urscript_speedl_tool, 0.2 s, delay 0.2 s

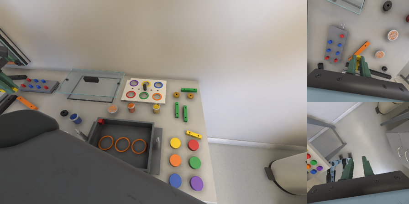R 428 249 -11, 0 100 0, 92 0 -40, 26. L -518 337 314, 1 100 -1, 2 -1 -100, 12. Base. Camera 430, 0 80 60, 100 0 0

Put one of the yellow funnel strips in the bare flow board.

speedl(in_tool([0.000, 0.000, 0.000, 0.00, 0.00, 0.00]), a=5) # right
rq_move(195) # right
speedl(in_tool([-0.221, -0.074, 0.005, 0.03, 0.00, -0.55]), a=5) # left
rq_move(238) # left
set_base([0.000, 0.000, 0.00])
